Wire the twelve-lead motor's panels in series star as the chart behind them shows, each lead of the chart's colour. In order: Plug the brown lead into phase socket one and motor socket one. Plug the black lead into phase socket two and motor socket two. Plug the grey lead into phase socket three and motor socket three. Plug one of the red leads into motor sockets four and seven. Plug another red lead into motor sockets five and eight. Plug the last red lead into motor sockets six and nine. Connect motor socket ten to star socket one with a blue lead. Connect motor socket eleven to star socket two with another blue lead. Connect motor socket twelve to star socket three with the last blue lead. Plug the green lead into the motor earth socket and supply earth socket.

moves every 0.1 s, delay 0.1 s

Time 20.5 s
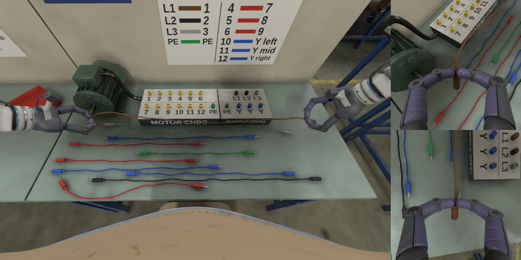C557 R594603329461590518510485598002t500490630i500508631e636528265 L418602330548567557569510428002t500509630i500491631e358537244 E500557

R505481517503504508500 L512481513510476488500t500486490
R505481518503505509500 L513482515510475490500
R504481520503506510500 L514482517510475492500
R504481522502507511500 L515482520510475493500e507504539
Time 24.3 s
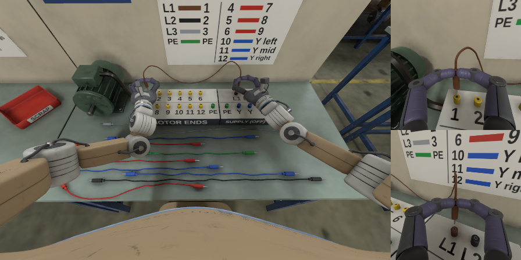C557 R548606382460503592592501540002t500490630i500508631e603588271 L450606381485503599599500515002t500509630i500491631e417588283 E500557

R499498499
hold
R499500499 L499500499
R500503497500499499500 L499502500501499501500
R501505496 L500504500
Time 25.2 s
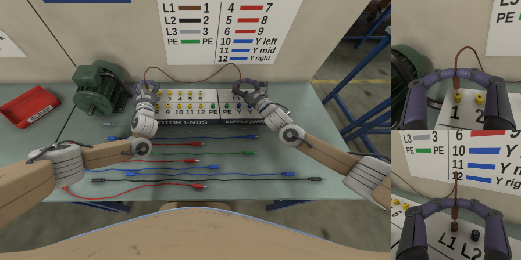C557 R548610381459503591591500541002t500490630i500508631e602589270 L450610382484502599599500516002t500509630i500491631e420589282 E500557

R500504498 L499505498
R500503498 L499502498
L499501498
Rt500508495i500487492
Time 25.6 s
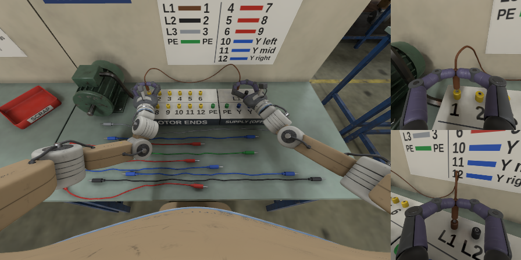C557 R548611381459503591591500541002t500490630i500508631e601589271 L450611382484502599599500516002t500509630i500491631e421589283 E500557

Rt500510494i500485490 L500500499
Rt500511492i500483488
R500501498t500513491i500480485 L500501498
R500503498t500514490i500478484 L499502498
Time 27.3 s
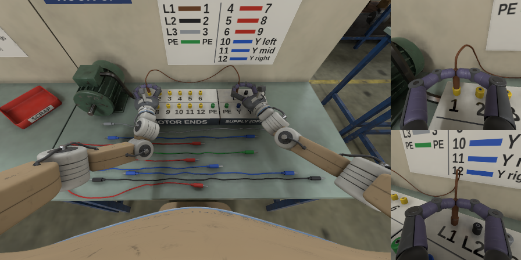C557 R548614382460503591591500540002t500490630i500508631e600590271 L450614382484502599599500516002t500509630i500491631e422590283 E500557

R501498495t500491501i500509500 L500498495500501500500t500509501i500491500
R505496485500498500500t500489500i500510500 L502496484500504501500t500512500i500489499
R510493475499496500500e526492488 L503493474498508501500t500508500i500493499
R514490470497491499500t500498499 L501491469496515502500t500502500e449488494
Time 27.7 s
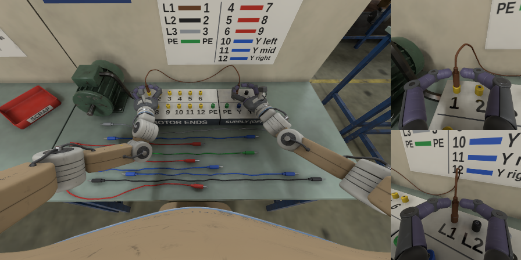C557 R550614377458504591591500542020t500480630i500517631e606589266 L451614377488504599599501512021t500520630i500482631e415590280 E500557

R514491470496487498500i500501500 L499491469495522503500t500499500e438478493
R514492471495483498500t500502500 L496492470495526505500e434469490
R514494472495480498500 L495494471495526506500e439464488
R517495472494477496500 L493495471494526508500
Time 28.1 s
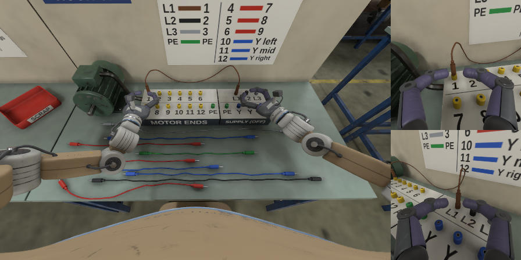C557 R555611365442511581581502558023t500480630i500519631e621579262 L451611366518511598598506481023t500520630i500481630e390579277 E500557

R518497470494475494500 L491497470494526509500
R520498469494474493500 L489498469494526510500
R520500467495474492500 L487500468494525511500
R522500466496474490500 L486500466494524513500
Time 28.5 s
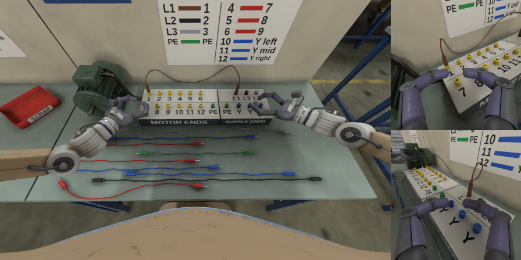C557 R562611352420522555557502582022t500480630i500519631e629566262 L448611353548523584584516448023t500520630i500480630e372562269 E500557

R524500465497474489500 L485501465494523515500
R525501463498475487500 L484502463493522516500
R525501461499477485500 L483503461492521517500
R526502459500480482500 L482504459492520519500
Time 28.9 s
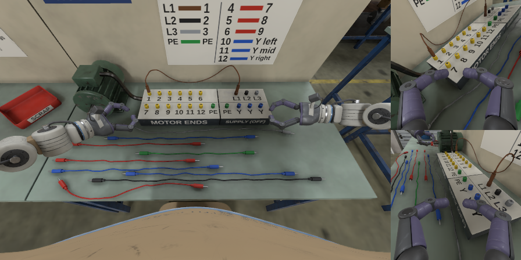C557 R571613336411538524525498597022t500480630i500519631e633554266 L442613338565542564559526423023t500520630i500480630e363549260 E500557

R526502457501482480500 L481504457491518520500
R526503456501484479500 L482505456490517521500
R527504455501487477500 L482506455489515522500
R527505455501491475500 L482507455488513522500
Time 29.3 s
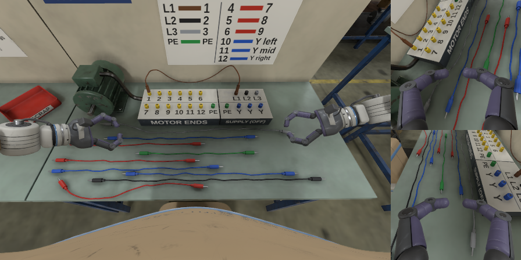C557 R583616318422562505501494600022t500480630i500519631e637543261 L435616320562567541530528409023t500520630i500480630e359541252 E500557

R526506456501495473500 L482507455487512522500
R526508456500498472500 L482509455486510523500e502492512
R524510458498501472500 L483511458485508522500e505493522
R522512462497504474500 L483514461485506521500
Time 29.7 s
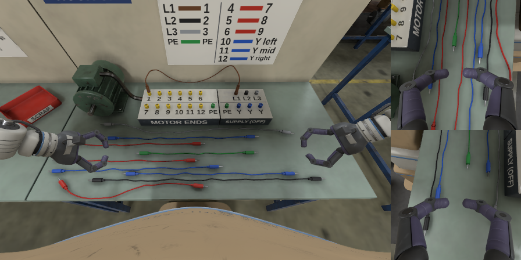C557 R594620300450587502494494600022t500480630i500519631e642538248 L427620301543588519508518402023t500520630i500480630e360538254 E500557

R519515468497505477500 L485517466486505518500
R514517477498504483500 L489519475490503513500
R508515486498503490500 L493517485494501508500
R503508493
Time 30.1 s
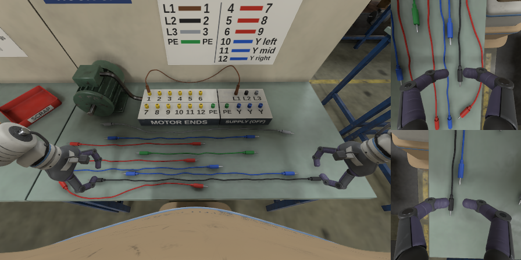C557 R601627288477597500499499600022t500480630i500519631e642538245 L421628288523597502500502400023t500520630i500480630e362539262 E500557

L499502498499500502500
R500499499500500499500 L499499499
hold
hold
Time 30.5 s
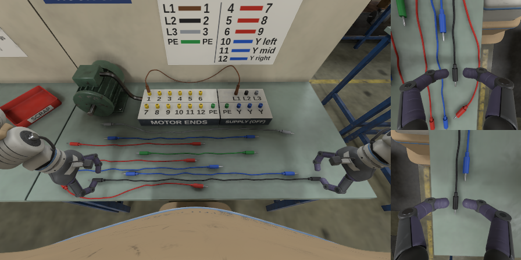C557 R602628287480598500500500600022t500480630i500519631e642539246 L421629287521598501500501400023t500520630i500480630e363539263 E500557

R499499499
hold
R499500499 L501499500
hold
hold
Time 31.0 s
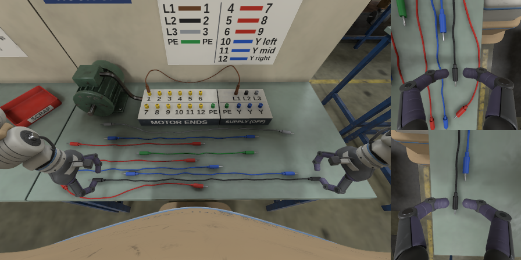C557 R602629287480598500500500600022t500480630i500519631e642539246 L421629288521598501500501400023t500520630i500480630e363539264 E500557

L500500499
R500499499
R500500499
R499507499500500493500 L499506500499501507500
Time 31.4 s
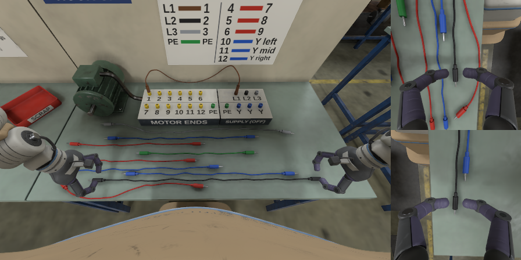C557 R602629287480598500500500600022t500480630i500519631e642539246 L421629288521598501500501400023t500520630i500480630e363539264 E500557

R498516499500500486500e493505529 L498514500499501514500
R498522500501500484500 L499520501499501516500
R499522501501500487500t500503500i500496500 L499522501500500513500t500497500i500503500
R499519498501500492500t500504500i500494499 L500519499500500508500t500495500i500505500
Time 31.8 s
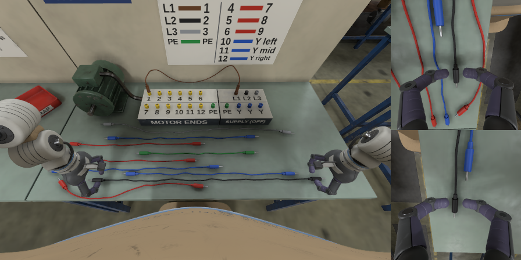C557 R602637287499600500500500600021t500481630i500518631e639542257 L420637288502600499499499400022t500519630i500481630e373544279 E500557

R500513498t500504500 L499513498
R500506498t500503500i500495500 L499507499t500497500i500505500
R500501499500500500500t500503500i500495500 Lt500497500i500505500
Rt500503500i500495500 Li500505500
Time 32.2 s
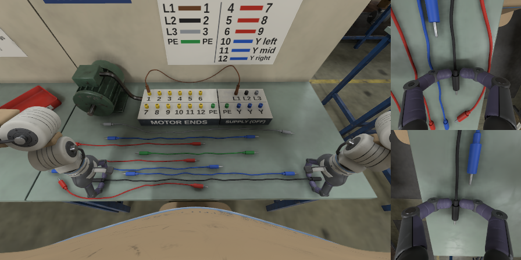C557 R602641287502600500500500600010t500486630i500512630e638544260 L420641288499600499499499400011t500514630i500487630e375546281 E500557

Rt500503500i500495500 Lt500497500i500504500
Rt500500499i500498499 Lt500501500i500501500
Rt500505496i500491494 L500499499t500495497i500509495
R499495499t500510493i500484488 L500495499t500490493i500516489e500494502
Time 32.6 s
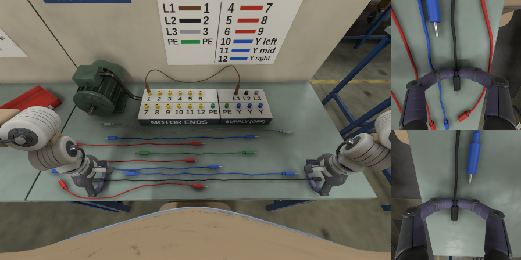C557 R602641287502600500500500600005t500487629i500509630e638544260 L420641288499600499499499400006t500513629i500490630e375546281 E500557

R499488499500500501500i500485490 L500488499500500499500i500515490
R500479499500500505500t500509496i500487494 L499479499500500495500t500493497i500510496
R501472499500500509500i500487494 L499472499500500491500i500510495
R501469498500500513500t500510495i500486492 L498469499500500487500t500493496i500511494
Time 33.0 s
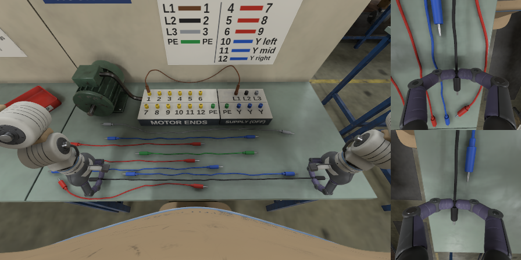C557 R602634287495600500500500600002t500488629i500507629e640541254 L420634288505600499499499400002t500511629i500492629e370541276 E500557

R501471499499500516500t500512493i500483489 L499472499500500484500t500491495i500514491
R501479500500500512500t500513492i500481487 L499480499500500488500t500490494i500516489
R500491500500500506500t500514491i500480486 L499491500500500494500t500488493i500518488
R500498500 Lt500487492i500520486
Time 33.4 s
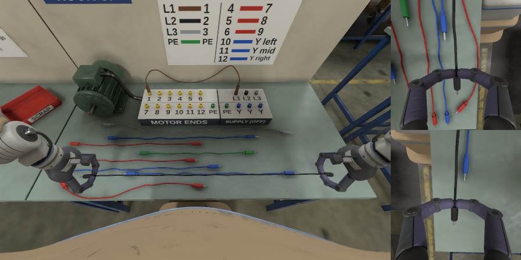C557 R602626287479598500500500600001t500489629i500507629e642538245 L420626288521598499499500400002t500510629i500492630e363538264 E500557

Rt500513492i500481488 Lt500490494i500517489
Rt500510495i500486492 Lt500494496i500512493
Rt500506497i500491496 Lt500495497i500510495
Ri500490495 Li500510494
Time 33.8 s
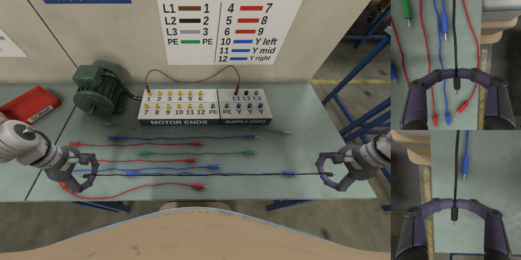C557 R602626287479598500500500600002t500489630i500507630e642538245 L420626288521598499499499400002t500510629i500492630e363538263 E500557

Rt500507496
hold
B500498500
B500488501
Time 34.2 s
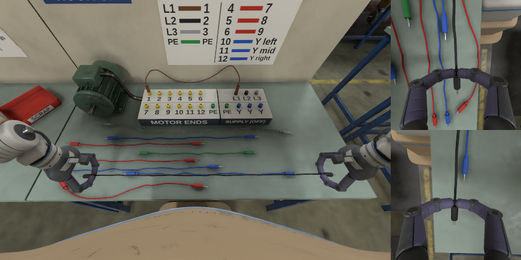C557 R602626287479598500500500600002t500489630i500507630e643538245 L420626288521598499499499400002t500511630i500492630e363538263 E500557

B500473501
B500458502
Rt500508495i500488493 B500449502
Rt500509495 B500446503
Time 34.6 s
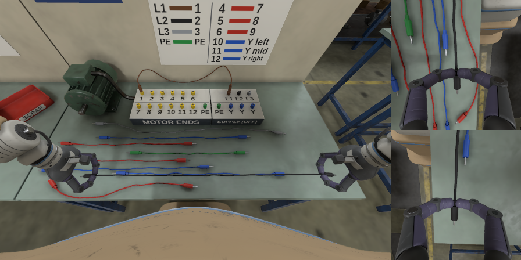C557 R603626287479598500500500600002t500489630i500507630e643538245 L421626288521598499499499400002t500511630i500492630e364538264 E500557

B500452502
Ri500487493 B500464502
B500479501
hold
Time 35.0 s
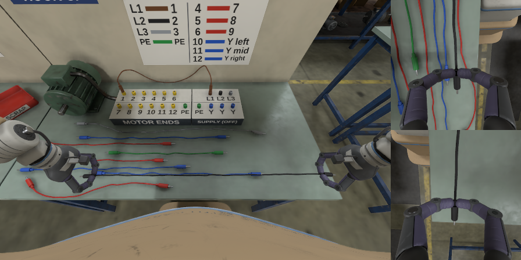C557 R601626287479598500500500600002t500489630i500507631e640538245 L419626288521598499499499400002t500511630i500492630e361538263 E500557

hold
hold
hold
hold
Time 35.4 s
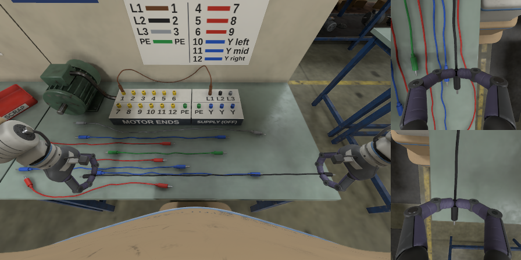C557 R602626287479598500500500600002t500489630i500507631e643538245 L420626288522598499499499400002t500511630i500492630e363538263 E500557

hold
hold
R499498500500500501500 L499498499
R499494503501502507500 L499493501
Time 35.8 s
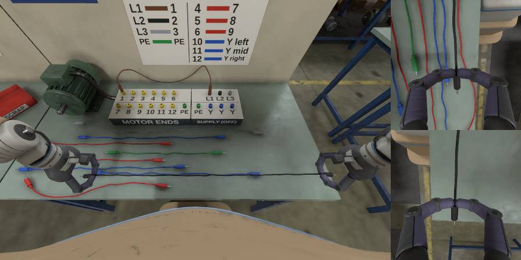C557 R602626287478598500500500600002t500489630i500507631e642538245 L420626288521598499499499400002t500511630i500492630e363538263 E500557

R499489507502504513500 L499486503
R499482512503506520500t500510494i500486491 L499478506501499499500
R498476519504507524500t500511493i500484489 L499472510502499497500
R496470528504509525500t500512492i500482487 L498467518503498495500
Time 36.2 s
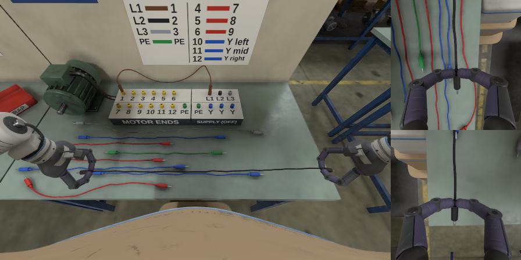C557 R600619293455589506509497600001t500490630i500507631e643537239 L420618291523597501500501400002t500511630i500492630e362535261 E500557

R493467535503511524500t500513491i500480485 L497464525504497494500
R491466540501510520500t500514490i500478483 L498464533505496492500
R489466544499509516500 L498466538505495491500
R488468545498507512500t500513492i500480486 L498470541505494491500
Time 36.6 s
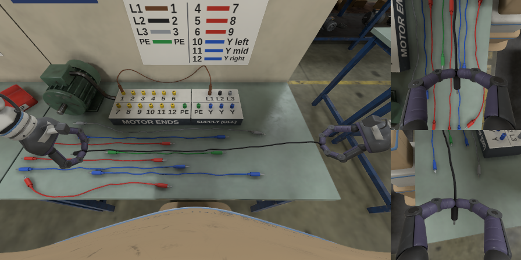C557 R597606310433572516523500597000t500490630i500507631e642537245 L419603305533594508506507400002t500511630i500492630e361532259 E500557

R487470547498507510500t500513491i500479485 L498472544505493490500
R487473548497506508500t500514491i500478484 L499475547504493490500
R487475549496506507500t500513491i500479485e483495545 L499477549503493491500e509491520
R486478550496506506500t500512492i500480486 L499480552502493492500
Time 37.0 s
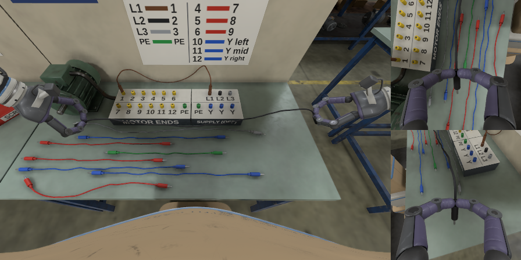C557 R592594330425564518531509595000t500490630i500507631e638536261 L420593325545588516517510402002t500511630i500492630e364529265 E500557

R486480551496507506500t500510494i500483489 L500482553501492493500
R485483551496508507500t500512493i500481487 L501486554499492494500t500493496i500512492
R485486551497509507500t500513491i500479485 L501488555499493494500t500492495i500514491
R484489551497511508500t500514490i500477483 L502491556499492494500t500490494i500516489
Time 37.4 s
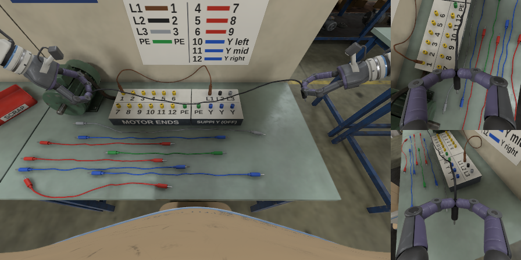C557 R586587352421558523539518590000t500490630i500507631e626534280 L421587348552583520528506404002t500511630i500492630e373526279 E500557

R482492549497512508500 L502494555499491495500t500489492i500518487
R479495549498513508500e460509533 L503496555500489494500t500487491i500520485
R476498548499514507500 L505498554502487493500t500487490
R471500543500515507500 L506501549504482492500
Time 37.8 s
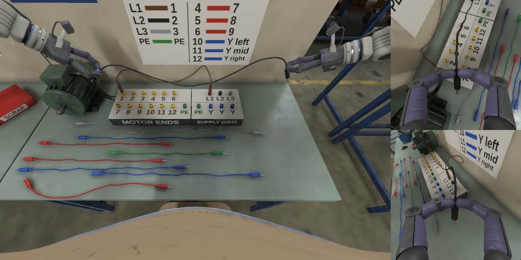C557 R577585373420550534551526582000t500490630i500507631e610537293 L422585371556578527542501409002t500511630i500492630e392525295 E500557

R466503537502515507500 L507505542506478491500
R465505526503514506500 L506508530508475491500e479531489
R467506517504512504500 L505507520510473492500
R470506510505510503500 L504504513511472493500
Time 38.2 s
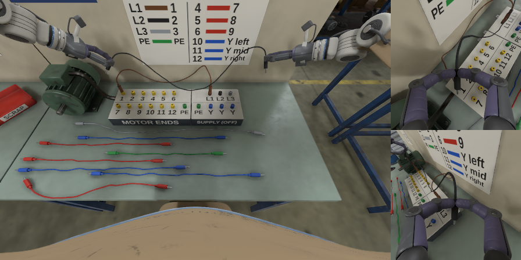C557 R563587386424542549563529572000t500490630i500507631e605546295 L426588386552568552569502428002t500511630i500492630e387536293 E500557

R473507505505508502500 L506505508511473494500
R474507503506507502500 L507506504512473495500e487539482
R474507501507507502500 L507506501513473496500e494541484
R474507498508506502500 L506507499513473496500e502542487
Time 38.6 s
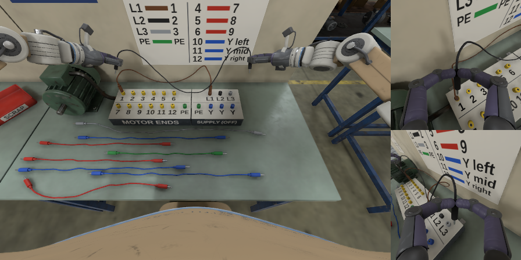C557 R552590390428536560569526568000t500490630i500507631e606559291 L428591390531555578591506460002t500511630i500492630e380551285 E500557

R474507496508505502500 L507507497514474497500e510544490
R474509494509505502500t500513491i500479485 L507509495515475498500e517547491
R475511492510504502500t500510494i500484490 L507511493516476499500e524545494
R475512490512503502500t500508496i500487492e491526488 L507514490517478499500
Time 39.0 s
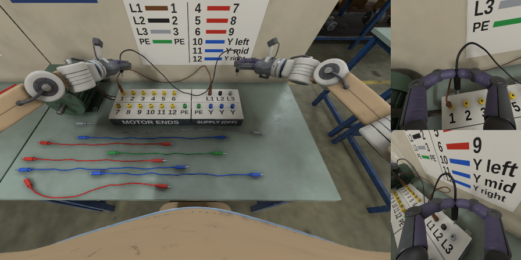C557 R541594388432526568573519566000t500490630i500507631e604571286 L430594390502536593600506495002t500511630i500492630e386569281 E500557

R477512489514503502500t500507496i500488493e489525488 L506515488517480499500
R477517487516503502500t500508495i500487492 L504518486519483499500
R479521485517502501500i500486491 L504522485521486500500
R485521487514501501500t500510493i500484489 L504519487518491501500
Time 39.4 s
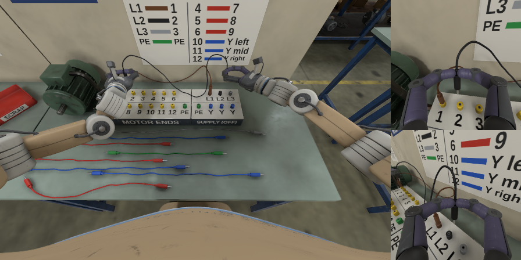C557 R531601384434510574575506566001t500490630i500507632e599582280 L430602385480514597598501520002t500511630i500492630e401581283 E500557

R491518491509501501500t500509495i500486491 L504516490512496502500
R496510495t500508495i500488492 L502509495t500488491i500518487
R498504497502500500500 L501503498502499501500t500490492i500515490
L501499499501499500500t500493495i500510494
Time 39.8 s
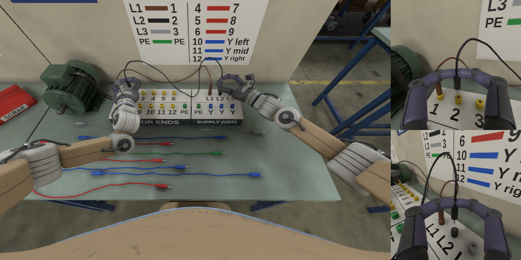C557 R529607382434503575575501566001t500490630i500507632e595587278 L431607382476503597597500524002t500511630i500492630e409586282 E500557

Lt500494496i500509495
R500498499
hold
hold
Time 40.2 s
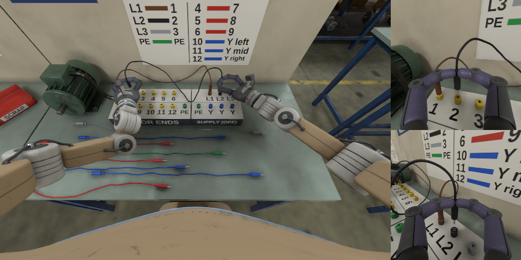C557 R529607382434503575575501566001t500490630i500507632e595587278 L431607382475503597597499525002t500511630i500492630e409586282 E500557

R501497499
L500497498
hold
hold
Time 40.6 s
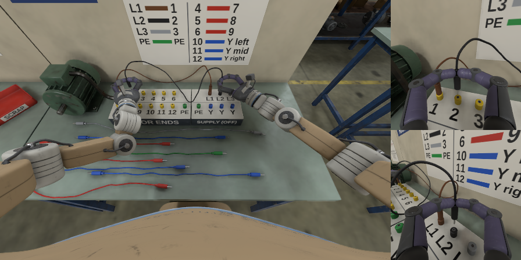C557 R529607382434503575575501566001t500490630i500507632e595587278 L431607382475503597597499525002t500511630i500492630e409586282 E500557

R503486496497500500500 L499486498498500500500
R508472494495500500500 L499473497495500500500
R516460494491500500500i500487491 L499460496491500500500t500493495i500510494e476478509
R522456495487500500500i500488492 L499455497487500500500i500509495e476473512
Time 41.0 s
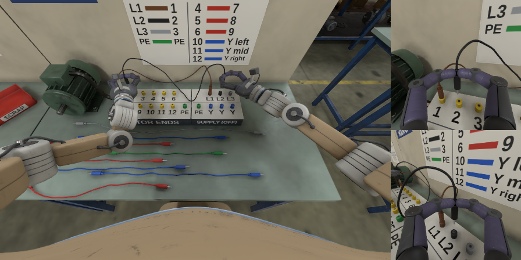C557 R532597381434508575575506565001t500490630i500507632e603583277 L431598382475510596597501525002t500511630i500492630e403581284 E500557

R530456498483500500500i500487492 L499456500483501500500i500510494e479473510
R536459503480500500500 L500459504480501500500t500491494i500512493
R534470512478500499500t500510494i500484490 L499467511479500501500t500490493i500514491
R528482519478499499500t500512492i500482487 L497479517479500501500t500488491i500517488
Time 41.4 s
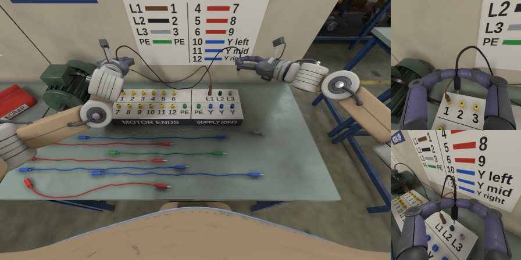C557 R546583383435528570576523561001t500490630i500507632e613568282 L431582384475535590597509523002t500511630i500492630e398574287 E500557

R505497520483499500500t500513491i500480485e476477531 L497500518482500500500t500489492i500515490
R477512516489500500500t500514490i500478483e460500526 L500517515489501499500t500488491i500517489
R459528507497500500500t500515490i500477483e457521514 L501527508498501500500t500487490i500519487
R459533500504500499500t500514490i500478483e467529501 L501531501505500500500i500520486
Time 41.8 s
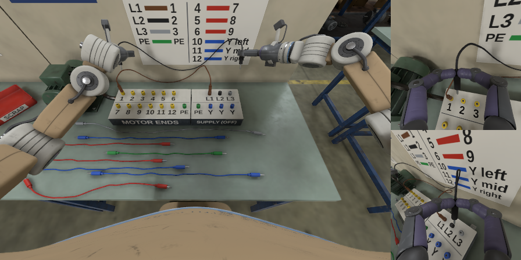C557 R540587389434539564575534557000t500490630i500507632e601566291 L431588390476550583597513521002t500511630i500492630e409580288 E500557

R468534492512500499500t500515489i500477482 L501532493513500500500t500488491i500517489
R478530485521500500500 L502529486521500500500t500492494i500511493e482503489
R487525481526500500500 L501526482525500500500i500510494
R493522481526501500500 L500523482526500500500t500491493i500512492
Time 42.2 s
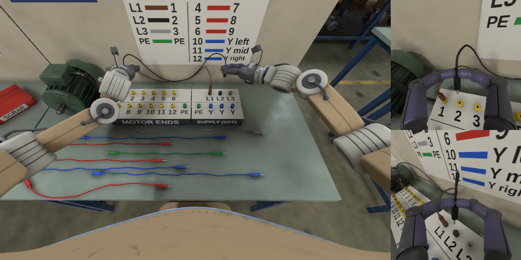C557 R530600385434522572575518564000t500490630i500507632e596582282 L431600387476527593597507523002t500511630i500492630e403582283 E500557

R497517486522501500500 L500518486522500500500t500490492i500514490
R499517490518501500500 L500516490518500500500t500488491i500516489
R500510494512500500500t500513491i500479485 L500509495511500501500t500490493i500514492
Rt500509494i500485490 L500503497t500494495i500508495
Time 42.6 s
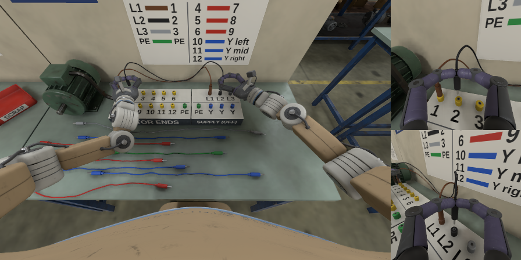C557 R529606381435504575576501566000t500490630i500507632e593590275 L431606383476503597597501524002t500511630i500492630e409588279 E500557

Rt500507495i500487492 L500499498501499500500
hold
hold
hold
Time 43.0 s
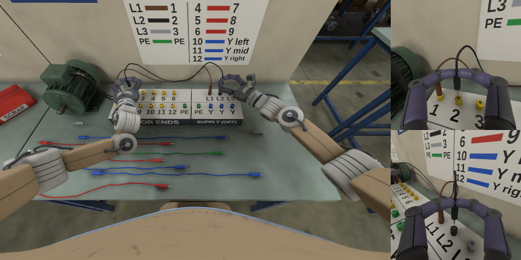C557 R529606381434503575575500566001t500490630i500507632e593590275 L431606383476503597597500524002t500511630i500492630e410589279 E500557

hold
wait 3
R500502499 L500502500
R500505499500500501500 L501505500
R500506499 L501506500
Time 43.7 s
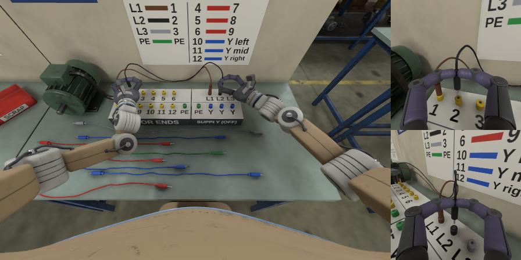C557 R529608381434503575575501566001t500490630i500507632e592590275 L431608383476503597597500524002t500511629i500492630e411589279 E500557

R500505499 L500505499
R500506498 L500505498
R500506498 L500505497
R501506498 L500506497
